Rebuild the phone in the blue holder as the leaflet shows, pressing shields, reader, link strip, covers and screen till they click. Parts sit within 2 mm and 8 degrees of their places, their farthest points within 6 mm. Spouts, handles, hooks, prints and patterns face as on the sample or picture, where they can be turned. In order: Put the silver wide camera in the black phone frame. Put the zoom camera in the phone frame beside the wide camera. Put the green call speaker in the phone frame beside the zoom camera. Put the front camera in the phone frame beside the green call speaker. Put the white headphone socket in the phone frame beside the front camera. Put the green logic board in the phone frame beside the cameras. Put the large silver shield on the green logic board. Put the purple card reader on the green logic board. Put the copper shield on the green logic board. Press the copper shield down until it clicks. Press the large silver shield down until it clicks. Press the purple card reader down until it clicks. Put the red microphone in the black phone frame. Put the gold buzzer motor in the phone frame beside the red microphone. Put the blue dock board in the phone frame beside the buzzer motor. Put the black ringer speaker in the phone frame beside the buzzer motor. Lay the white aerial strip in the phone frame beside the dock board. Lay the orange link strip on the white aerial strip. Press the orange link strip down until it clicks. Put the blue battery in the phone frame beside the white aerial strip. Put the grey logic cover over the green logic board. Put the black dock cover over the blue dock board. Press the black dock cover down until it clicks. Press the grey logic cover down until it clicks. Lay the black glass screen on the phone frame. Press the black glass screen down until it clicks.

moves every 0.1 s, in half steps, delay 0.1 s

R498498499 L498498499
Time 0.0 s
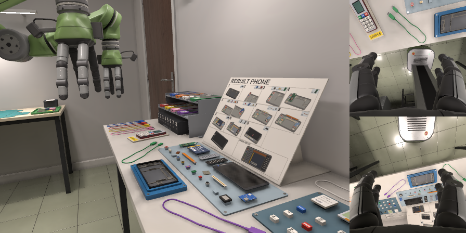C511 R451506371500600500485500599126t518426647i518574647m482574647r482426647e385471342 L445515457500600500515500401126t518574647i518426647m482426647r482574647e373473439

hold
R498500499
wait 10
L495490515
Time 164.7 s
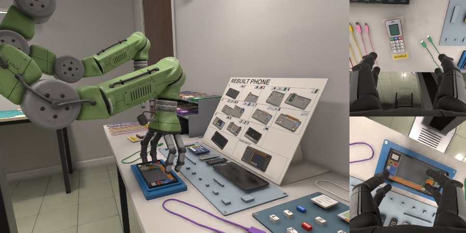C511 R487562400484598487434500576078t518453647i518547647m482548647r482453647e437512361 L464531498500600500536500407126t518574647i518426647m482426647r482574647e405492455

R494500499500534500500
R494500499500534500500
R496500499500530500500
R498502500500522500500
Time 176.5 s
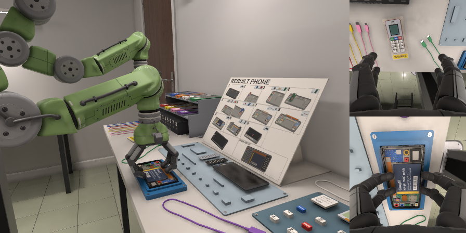C511 R482568399500600500407500464052t518466634i518534633m482534633r482466634e423516350 L464531498500600500536500407126t518574647i518426647m482426647r482574647e405493455

R507482505500512500500
R514490512500524500500t500503497i500497497m500497497r500503497
R525492518500532500500t500509497i500492497m500492497r500508497
R533492524500534500500t500501499i500499500m500499500r500501500
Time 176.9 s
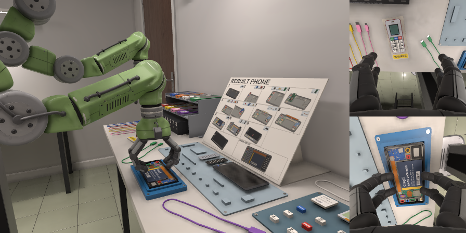C511 R485565402500600500402500479046t518469631i518531631m482531631r482469631e426516353 L464531498500600500536500407126t518574647i518426647m482426647r482574647e405493455

R538494528500534500500t500502499i500497500m500497500r500503500
R540494529500536498500i500496500m500496500r500504500
R538494528502536498500t500507499i500494499m500498499r500507499
R538496528502536500500t500504500i500494499m500494499r500506499
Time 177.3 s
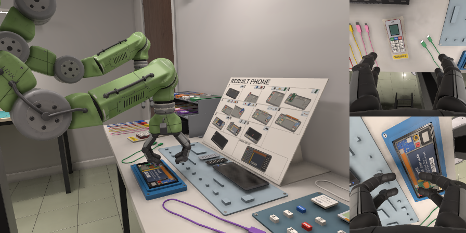C511 R494564408501600500400501506039t518472631i518527631m482527631r482473631e435516360 L464531498500600500536500407126t518574647i518426647m482426647r482574647e405493455

R538498528500536500500t500501500i500498499m500498499r500502499
R540498531500536498500t500501499i500496498m500494498r500504498
R540498531500534498500t500502500i500499500m500498500r500501500
R538500528500534500500t500501499i500497499m500497499r500503499
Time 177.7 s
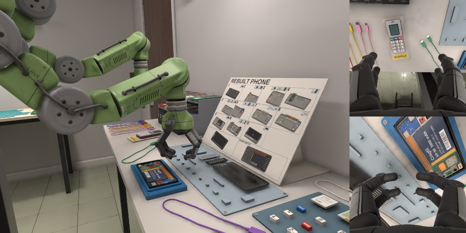C511 R502564414501600500405501530032t518475630i518523630m482523630r482477630e441515366 L464531498500600500536500407126t518574647i518426647m482426647r482574647e405493455

R538502528502536500500t500501501i500501501m500500501r500499501
R540502529502536498500t500501500i500498500m500498500r500502500
R538502528500536498500i500501501m500501501r500499501
R538504528500536498500t500501500r500499500
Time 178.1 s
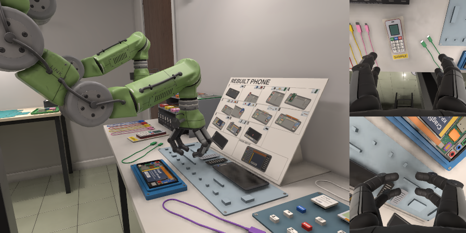C511 R512565422500600500418501558029t518476630i518522630m482522630r482478631e452513374 L464531498500600500536500407126t518574647i518426647m482426647r482574647e405493455

R538506528502536500500
R538506528502536500500
R534506526502534498500
R531506523500534498500
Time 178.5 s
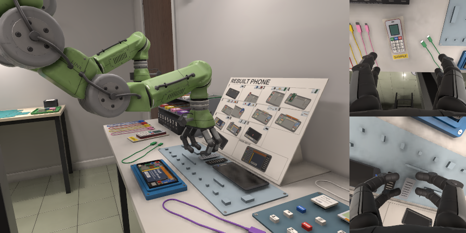C511 R519567428500600500434500575030t518477630i518523631m482523631r482477631e458510379 L464531498500600500536500407126t518574647i518426647m482426647r482574647e405493455

R525508518500536498500
R520508515502536498500
R515508510502530498500
R511506506500522500500
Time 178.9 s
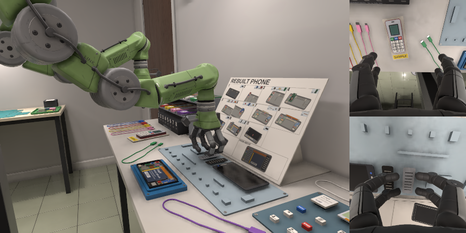C511 R525569432501600500457500590030t518477630i518523631m482523631r482477631e464507383 L464531498500600500536500407126t518574647i518426647m482426647r482574647e405493455

R504504501500512500500
R500500498
hold
hold
hold
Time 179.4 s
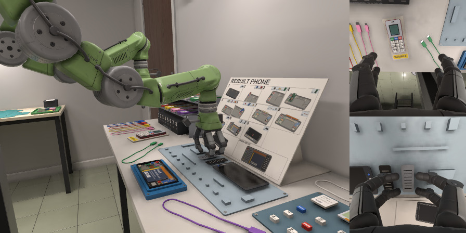C511 R526570432501600500464500593030t518477630i518523631m482523631r482477631e465506384 L464531498500600500536500407126t518574647i518426647m482426647r482574647e405493455

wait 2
R498504500
R498510500
R498510498
R498508498
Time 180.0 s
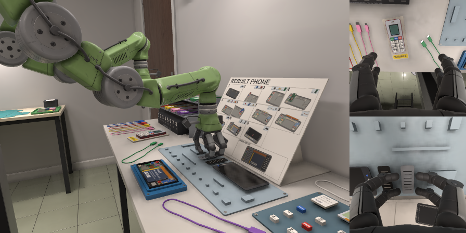C511 R526571433501600500463500593030t518477630i518523631m482523631r482477631e465506384 L464531498500600500536500407126t518574647i518426647m482426647r482574647e405493455

hold
R498502498
Rt500503500i500497500m500497500r500503500
Rt500505500i500495500m500495500r500505500
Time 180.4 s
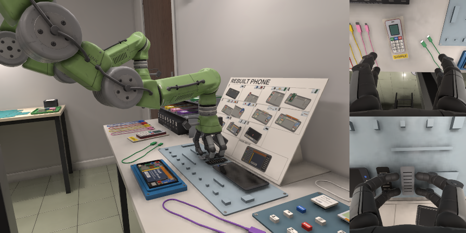C511 R526572433501600500464500593029t518478630i518522631m482523631r482477631e465507384 L464531498500600500536500407126t518574647i518426647m482426647r482574647e405493455

Ri500495500m500495500
Rt500503500i500495500m500495500r500505500
Rt500499500i500498500m500495500r500505500
Ri500499499m500499499r500501499
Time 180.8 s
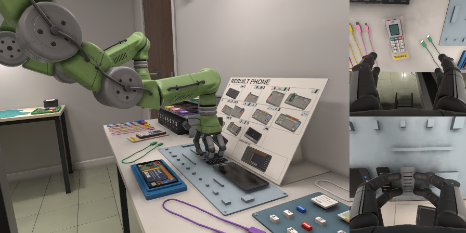C511 R526572432501600500463500593021t518481631i518519631m482519631r482481631e465507384 L464531498500600500536500407126t518574647i518426647m482426647r482574647e405493455

Rt500500499i500496498m500496498r500504498
hold
Rr500504498
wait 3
R498490500
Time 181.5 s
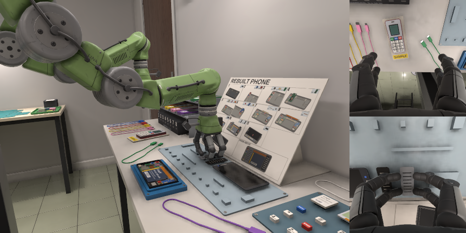C511 R526572432501600500463500593021t518480630i518518631m482518631r482481631e465507384 L464531498500600500536500407126t518574647i518426647m482426647r482574647e405493455

R496482497
R481480491
R464484484
R441488474
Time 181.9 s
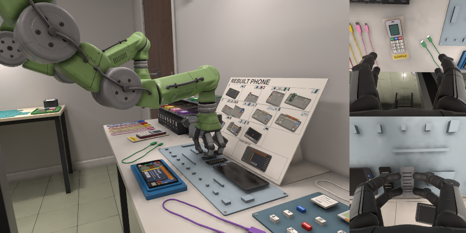C511 R525570432501600500464500593021t518480630i518518631m482518631r482481631e464507383 L464531498500600500536500407126t518574647i518426647m482426647r482574647e405493455

R424486467
R415488464
R411490463
R411494463
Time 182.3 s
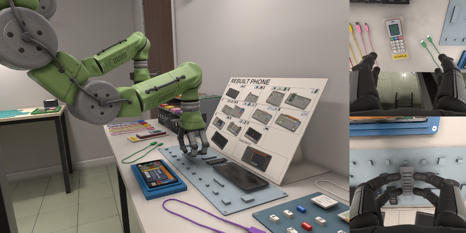C511 R510567426501600501463500593021t518480630i518518631m482518631r482481631e451514375 L464531498500600500536500407126t518574647i518426647m482426647r482574647e405493455

R413496464
R419498464
R426500470
R439504474498502502500
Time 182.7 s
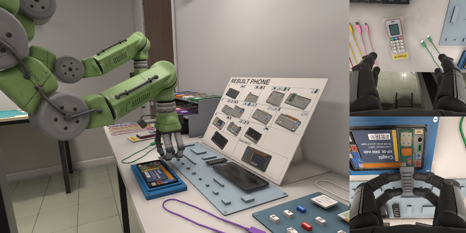C511 R489566417501600501463500593021t518480630i518518631m482518631r482481631e434519362 L464531498500600500536500407126t518574647i518426647m482426647r482574647e405493455

R451506478
R464508484
R475508490
R487510494
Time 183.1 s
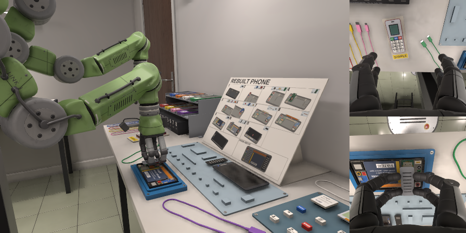C511 R480567413501600500464501593021t518480630i518518631m482518631r482481631e429520357 L464531498500600500536500407126t518574647i518426647m482426647r482574647e405493455

R494512497
R498510500
R498508500
hold
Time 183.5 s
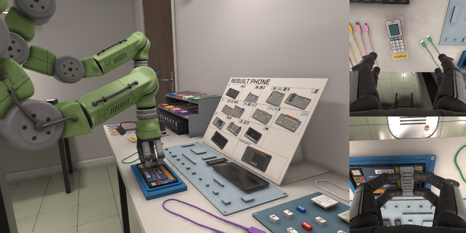C511 R478569413501600499464501593021t518480630i518518631m482518631r482481631e428520356 L464531498500600500536500407126t518574647i518426647m482426647r482574647e405493455

R498502498
R500500498
hold
hold
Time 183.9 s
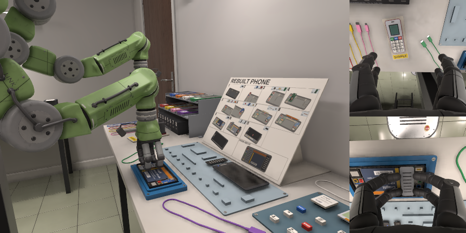C511 R478570413500600499464501593021t518480630i518518631m482518631r482481631e428520356 L464531498500600500536500407126t518574647i518426647m482426647r482574647e405493455

hold
hold
R498498500
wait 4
R498502498
R498504498
R500502500
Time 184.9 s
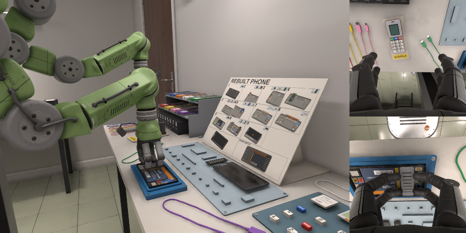C511 R478570413500600499464501593021t518480630i518518631m482518631r482481631e428520356 L464531498500600500536500407126t518574647i518426647m482426647r482574647e405493455

R500500500i500498499m500498499r500503499
Ri500499500m500499500r500501500
Rt500499500i500501500m500501500r500499500
Rt500498500i500502500m500502500
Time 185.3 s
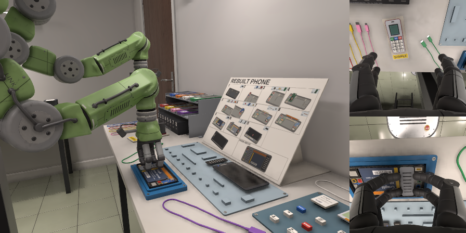C511 R478570413501600499464501593021t518480630i518518631m482518631r482481631e428520356 L464531498500600500536500407126t518574647i518426647m482426647r482574647e405493455

Rt500497500i500503500m500503500r500497500
Ri500503500m500503500r500497500
Rm500503500
hold
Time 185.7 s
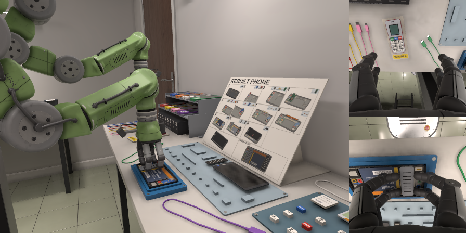C511 R478570413501600499464501593027t518477630i518520631m482520631r482478631e428521356 L464531498500600500536500407126t518574647i518426647m482426647r482574647e405493455

Rm500502501
Rm500502501
hold
hold
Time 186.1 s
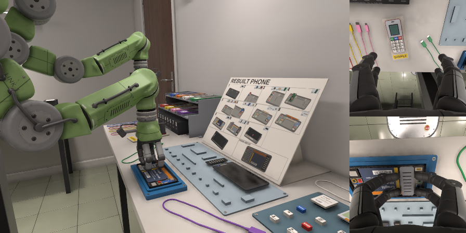C511 R478570413501600499464501593028t518477630i518521631m482521631r482478631e428520356 L464531498500600500536500407126t518574647i518426647m482426647r482574647e405493455

hold
Rm500502501
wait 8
R498490500
R502482500
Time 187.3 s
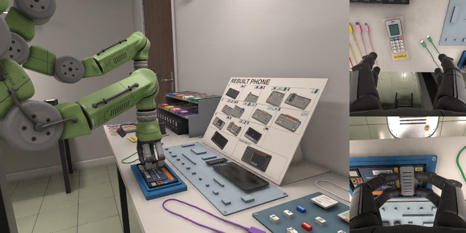C511 R478570413501600500464501593028t518477630i518521631m482523631r482478631e428520356 L464531498500600500536500407126t518574647i518426647m482426647r482574647e405493455

R518480501i500501500
R538484504m500500499
R561486510t500501500
R579490513m500499499
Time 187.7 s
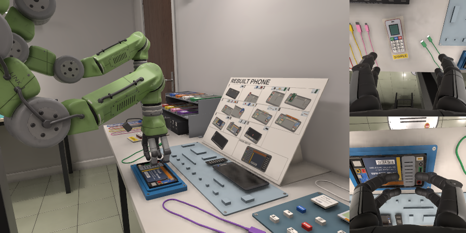C511 R484566414500600500464501593029t518477630i518522631m482523631r482478631e431520359 L464531498500600500536500407126t518574647i518426647m482426647r482574647e405493455

R589492512
R593496513
R595498513502498498500
R593500515
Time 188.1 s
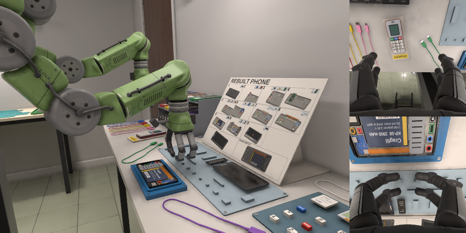C511 R504565417500600499464500593028t518478630i518522631m482522631r482478631e444517368 L464531498500600500536500407126t518574647i518426647m482426647r482574647e405493455

R585502512
R575504510
R563508510
R549512508
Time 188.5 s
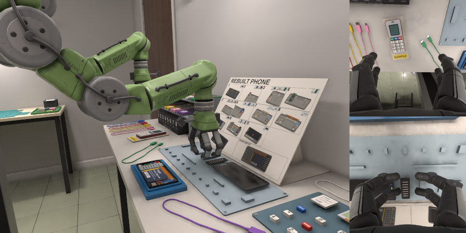C511 R524567420500600500463500593028t518478630i518522631m482522631r482478631e461510377 L464531498500600500536500407126t518574647i518426647m482426647r482574647e405493455

R536512506
R524512502
R512508500
hold
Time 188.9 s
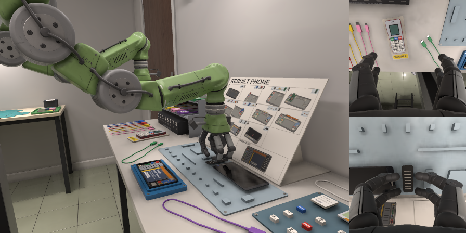C511 R531570421500600500463500593028t518478630i518522631m482522630r482478631e466508379 L464531498500600500536500407126t518574647i518426647m482426647r482574647e405493455

hold
R496498499
hold
hold
hold
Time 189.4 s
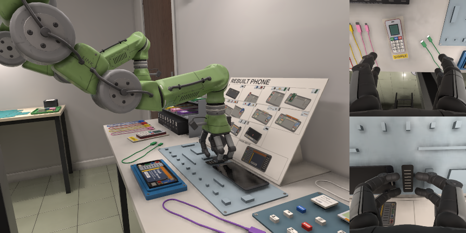C511 R530570421501600500464500593028t518478630i518522631m482522630r482478631e465508379 L464531498500600500536500407126t518574647i518426647m482426647r482574647e405493455

R498504500
R498510500
R498512500
R498508498
R498504498
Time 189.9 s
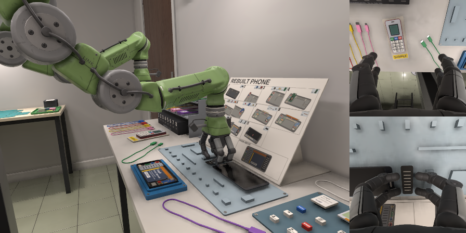C511 R530572422500600500464500593028t518478630i518522631m482522631r482478631e465508379 L464531498500600500536500407126t518574647i518426647m482426647r482574647e405493455

hold
hold
Rt500502500i500497499m500497500r500503499
Rt500505500i500495499m500495500r500506499
Ri500495500
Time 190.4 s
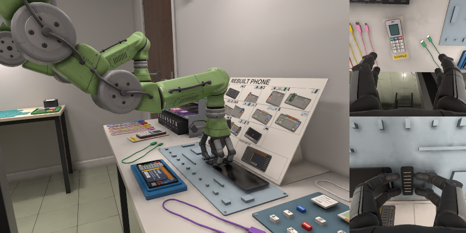C511 R530572422501600500464500593026t518479630i518521631m482521630r482479631e465508379 L464531498500600500536500407126t518574647i518426647m482426647r482574647e405493455

Ri500495500m500495500r500505500
Rt500502500i500496500m500495500r500505500
Rt500502500i500495500m500495500r500505500
Rt500503500i500495500m500495500r500505500
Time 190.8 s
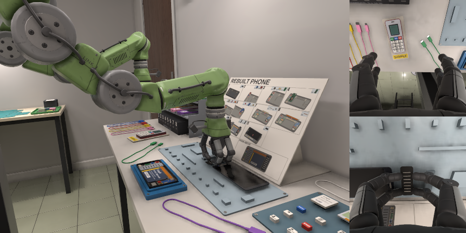C511 R530572422501600500464500593016t518483630i518515630m482515631r482485630e465508379 L464531498500600500536500407126t518574647i518426647m482426647r482574647e405493455

Rt500504500i500495500m500495500r500505500
Rt500504500i500495500m500495500r500505500
Rt500504500i500495500m500495500r500505500
Rt500504500i500495500m500495500r500505500
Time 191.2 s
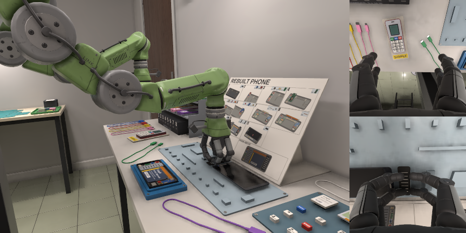C511 R530572422501600500464500593008t518487630i518511631m482510631r482490630e465508379 L464531498500600500536500407126t518574647i518426647m482426647r482574647e405493455

Rt500504500i500501500m500495500r500504500
Rt500504500
Rt500504500
Rt500502500i500499500m500498499r500501500
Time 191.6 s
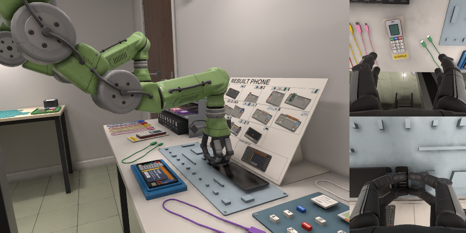C511 R530572422501600500464500593001t518492630i518509631m482507632r482494631e465508379 L464531498500600500536500407126t518574647i518426647m482426647r482574647e405493455

Rt500501499i500495498m500495497r500504498
Rr500505498
Ri500496498m500494497
Ri500497499
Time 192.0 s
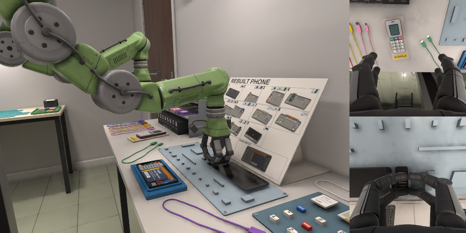C511 R530572422501600500464500593000t518493630i518507630m482506631r482494631e465508379 L464531498500600500536500407126t518574647i518426647m482426647r482574647e405493455

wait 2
Rt500499500i500499499m500497498r500503498
Rt500494500i500506500m500505499r500495499
Rt500488501i500513500m500513499r500486499
Rt500487501i500515501m500515499r500484500
Rt500490501m500512500
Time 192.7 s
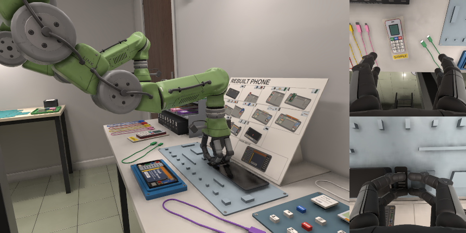C511 R530572422501600500464500593012t518485630i518514630m482513630r482487630e465508379 L464531498500600500536500407126t518574647i518426647m482426647r482574647e405493455

Rt500495500r500494501
Ri500502500r500498500
hold
hold
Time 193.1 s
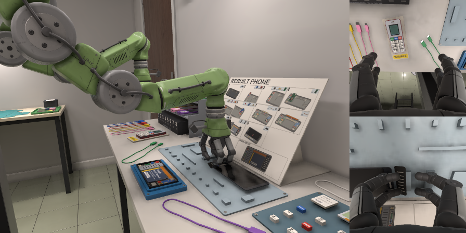C511 R530572422501600500464500593027t518478631i518522631m482522631r482478630e465508379 L464531498500600500536500407126t518574647i518426647m482426647r482574647e405493455

hold
Rt500501500
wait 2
R498494500
R498488500
R498484498
R498486498
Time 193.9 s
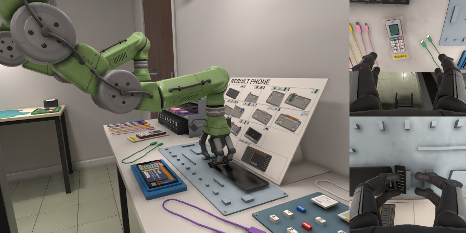C511 R530571422501600500464500593027t518479631i518522631m482522631r482478630e465508379 L464531498500600500536500407126t518574647i518426647m482426647r482574647e405493455

R500490498
hold
R498498500
hold
hold
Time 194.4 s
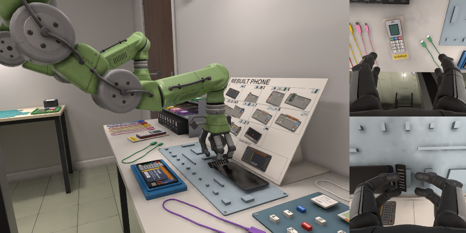C511 R530569422501600500464500593027t518479631i518522631m482522631r482478630e465508379 L464531498500600500536500407126t518574647i518426647m482426647r482574647e405493455

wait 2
R497500506506500503500
R494502513512500504500
R492504515512500504500
R492506511508500503500
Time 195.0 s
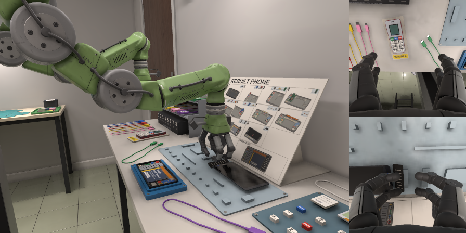C511 R529570424498600505464494593027t518479631i518522631m482522631r482478630e465508378 L464531498500600500536500407126t518574647i518426647m482426647r482574647e405493455

R497506506
R498508502502500500500
R498506500502500500500
R498504498
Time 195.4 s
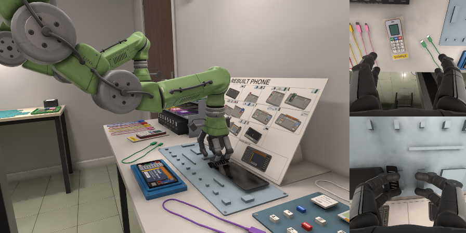C511 R529572426497600508464491593027t518479631i518522631m482522631r482478630e466508378 L464531498500600500536500407126t518574647i518426647m482426647r482574647e405493455

hold
Rt500499500
R496502501
R495502505
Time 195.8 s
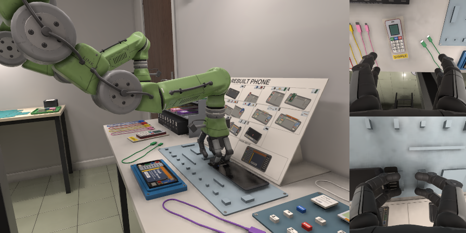C511 R529572425497600508464491593027t518479630i518522631m482522631r482478630e466508378 L464531498500600500536500407126t518574647i518426647m482426647r482574647e405493455

R495502507t500499501
R494502509r500500501
R492500509
R492502509
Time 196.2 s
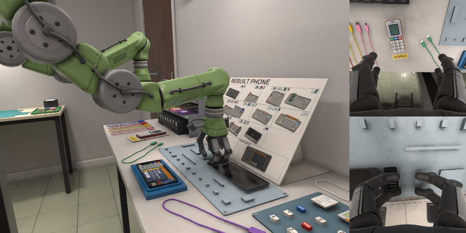C511 R528572427497600508464491593028t518478630i518522631m482522631r482478630e466508379 L464531498500600500536500407126t518574647i518426647m482426647r482574647e405493455

R495502505t500500501
R498500502
R498496500
R498490498500500500500
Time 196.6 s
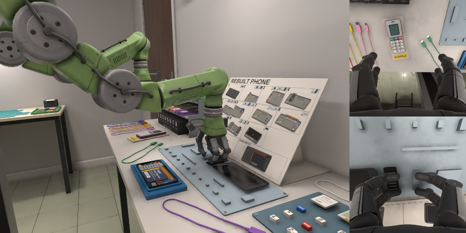C511 R528572428497600508464491593028t518478631i518522631m482522631r482478631e466508380 L464531498500600500536500407126t518574647i518426647m482426647r482574647e405493455

R504486487496500497500
R508486473492500497500
R512492465490500496500t500500499
R511496467490500496500
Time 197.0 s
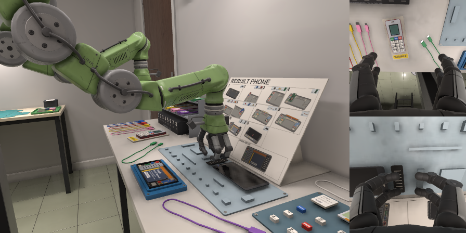C511 R530569424499600503464496593028t518478631i518522631m482522631r482478631e465508379 L464531498500600500536500407126t518574647i518426647m482426647r482574647e405493455

R505498481492500497500
hold
hold
hold
